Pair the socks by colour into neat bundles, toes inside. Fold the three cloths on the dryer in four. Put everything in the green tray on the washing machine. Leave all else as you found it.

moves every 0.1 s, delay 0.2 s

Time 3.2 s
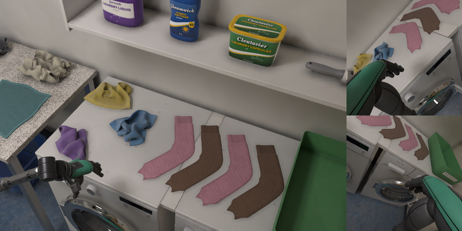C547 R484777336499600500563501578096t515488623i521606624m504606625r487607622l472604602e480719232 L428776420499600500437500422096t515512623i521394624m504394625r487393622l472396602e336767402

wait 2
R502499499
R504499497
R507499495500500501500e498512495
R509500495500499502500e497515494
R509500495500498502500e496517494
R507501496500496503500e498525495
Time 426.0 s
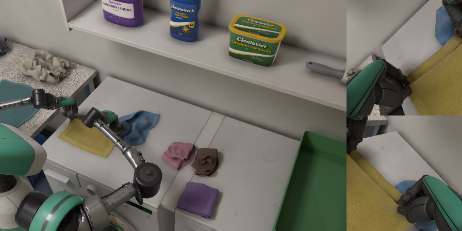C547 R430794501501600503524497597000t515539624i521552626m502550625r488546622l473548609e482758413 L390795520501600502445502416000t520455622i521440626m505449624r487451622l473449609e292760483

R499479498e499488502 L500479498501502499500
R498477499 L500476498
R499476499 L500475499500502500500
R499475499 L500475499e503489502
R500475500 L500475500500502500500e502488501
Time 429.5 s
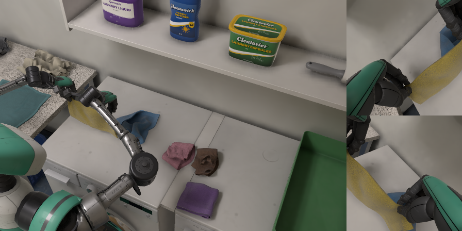C547 R432769505501600503524497597000t515539624i521552626m502550625r488546622l473548609e479747416 L393769524502600503439503421000t520455622i521440626m505449624r487451622l473449609e298751485

R494511489500498500500 L494512488500503500500
R492508483e506501493 L492509483500503500500
R490507480e507500492 L490507480
R490507479500499500500 L489507479500502500500e483500492
R490508480 L490507480500502500500e484499492
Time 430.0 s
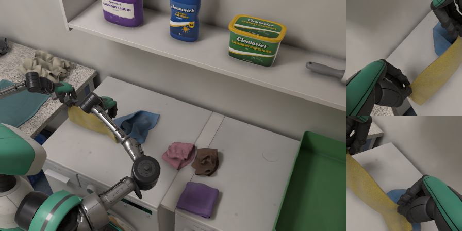C547 R430776502501600503522497597000t515539624i521552626m502550625r488546622l473548609e481750414 L391776520502600503434503425000t520455622i521440626m505449624r487451622l473449609e294754484

R491509482500499500500 L491509481e486500492
R491511482500499500500 L491511482499502500500
R491511483 L492511483499502500500
R491512483499499500500 L492512483500502500500
R492513484499499500500 L492513484500502500500
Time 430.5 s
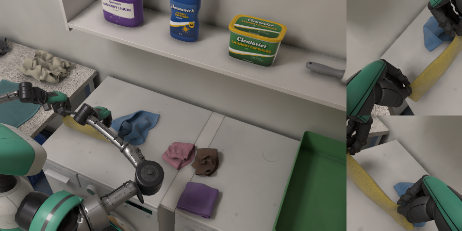C547 R426780492501600504521496598000t515539624i521552626m502550625r488546622l473548609e484751410 L386780511503600503432504427000t520455622i521440626m505449624r487451622l473449609e286755480

R493513485 L492513485500502501500
R493515485500499500500 L493515485499502501500
R493516486 L493516485499502500500
R493516487500499500500 L493516486499502500500
R493516487 L493516487500502500500
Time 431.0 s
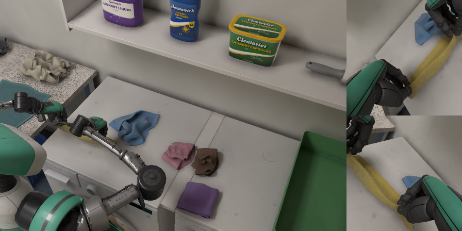C547 R421788483501600503519497598000t515539624i521552626m502550625r488546622l473548609e486756407 L382788502502600502429503430000t520455622i521440626m505450624r487451622l473449609e279757474

R494517487499499500500 L494517488500502500500
R494518488 L494518488500502500500
R495516490500499500500 L495516489500502500500
R496514491e502503496 L496514491
R497511494500499500500 L497511494500501500500
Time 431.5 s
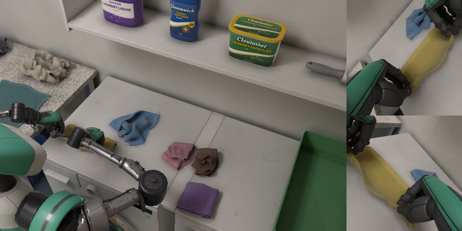C547 R418796477501600503518497598000t515539624i521552626m502550625r488546622l473548609e486759406 L379796496503600502427503432000t520455622i521440626m505450624r487451622l473449609e275758471

R497508496 L498508496500501500500
R498504498
hold
L500500500
hold
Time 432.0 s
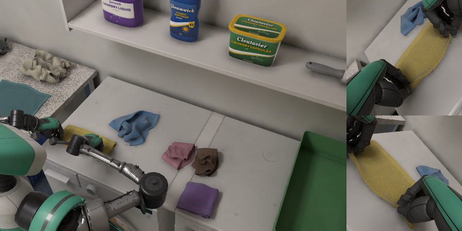C547 R417801474501600503516497599000t515539624i521552626m502550625r488546622l473548609e487760405 L378801493503600502426503433000t520455622i521440626m505450624r487451622l473449609e272758469

hold
R500500499t505534482i498479490m503492495r499503500l499503500 L499500499t499474485i498523490m500504497r500498500l499498500
Rt502514493i499498498m502503499r499509501l497511501 Lt497493495i499509496m499494500r500491501l498491501
R500501498t500490500i500514500m501518501r499522501l498523501 L499500498t494516502i498493499m499483502r499481501l499483501
R500500498501500500500t500480501i500519500m501518500r500522501l500523500 L499500498t494524502i498487499m499479502r500478501l500481500
R500500497501499500500t500477501i500519499m502516499r501513499l502514499 L498500498501501500500t495526502i499486499m500482501r501486499l501488499
R499499497t500487500i500510499m501510500r501508499l502506499 L498499498t498513501i500492500m500491501r501493499l501493499
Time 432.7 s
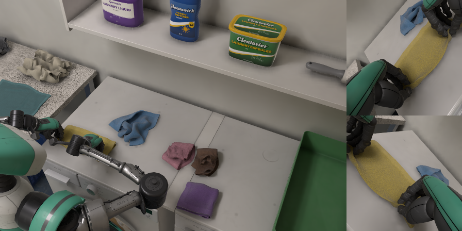C547 R417801474501600503516497599001t515540623i521557626m503556625r487557623l470560611e487761405 L377801493503600502425503433001t519458622i522439626m504443624r487441623l471440610e272758468

R499499497t500497499i500503499m500505500l501502499 L498498498t500504500i500498500m500497500l501495499
R500498498500499499500t500501500 L498498498500501500500t501499500
R501498498i500499500 L498498499m500501500l500498500
R500498499500499500500
R500499499
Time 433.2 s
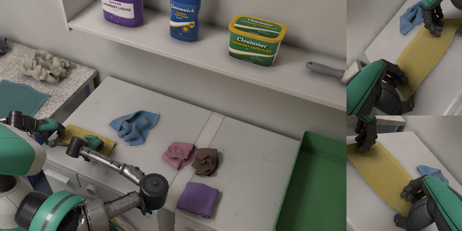C547 R417801473501600504515496599038t515520624i521574625m504574625r488573622l473575609e487761404 L377801492503600503425504434039t515480624i521426625m504426625r487426622l473425609e271758467

hold
hold
hold
R500496500500499500500 L500496500500501500500
R500492500500498500500 L499493500
R500488501500496500500 L499488501500502501500
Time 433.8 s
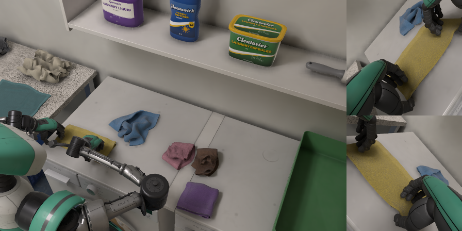C547 R417801472501600504514496599037t515521624i521573625m504574625r488574622l473575609e488760403 L376801492503600503424504435038t515480624i521427625m504427625r487426622l473424609e271757467

R500485501499494500500 L499485502499503501500
R501482502499492500500 L499482504500503500500
R501481504500490500500 L499481506500503500500
R501482505500488500500 L499482507500504500500
R501483506500487500500 L500483508500505500500
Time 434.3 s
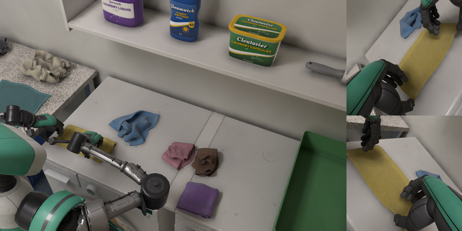C547 R417795473501600503506497600037t515521624i521573625m504574625r488574622l473575609e488758402 L376795493502600502422503438038t515480624i521427625m504427625r487426622l473424609e271756467

R501484508500486500500 L500484511500505500500
R500485510500486501500 L501486512500504500500
R500487511500486501500e500494500 L501488513500504500500
R500490510500487500500 L501490512500504500500
R500493508501490500500 L500492509500503500500
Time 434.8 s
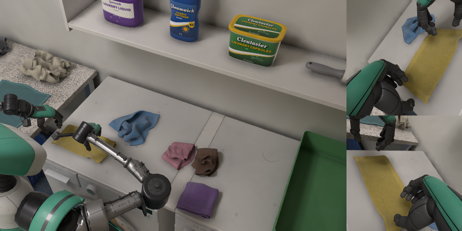C547 R417786477500600503483497599037t515521624i521573625m504574625r488574622l473575609e489756401 L376787498502600502417503444038t515480624i521427625m504427625r487426622l473424609e272755468

R500496506501493500500 L500495506500502500500
R500498503 L500498503
R500499501
hold
L500499500
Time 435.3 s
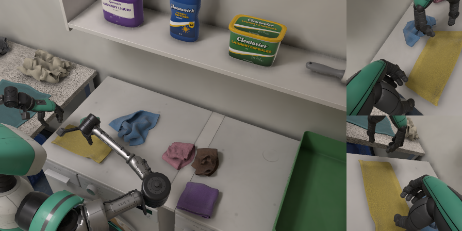C547 R417783480499600504468496595037t515521624i521573625m504574625r488574622l473575609e489754401 L376783502502600502415503448038t515480624i521427625m504427625r487426622l473424609e273755470

hold
R499500500500498500500t500498500i500502500m500502500r500502500l500502500
R498500501500496500500 L499499501
R496500503500494500500
R494501505500491500500 L498498502500500499500
R493502506500488500500 L497497503
R492504507500486500500 L496496503
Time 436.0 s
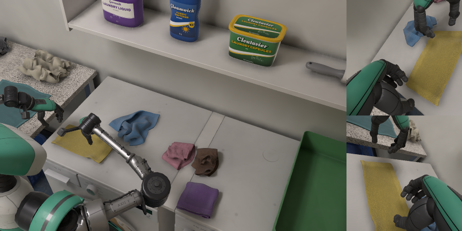C547 R416783481499600504464496593041t515519624i521575625m504575625r488576622l473577609e489755402 L376783502502600502415503447038t515480624i521427625m504427625r487426622l473424609e273755470

R491505508500484501500 L496496503
R491506508500484501500 L496497503
R491507507500484500500 L496497504
R491508507500484500500 L496497504
R492509507500484500500 L496497504
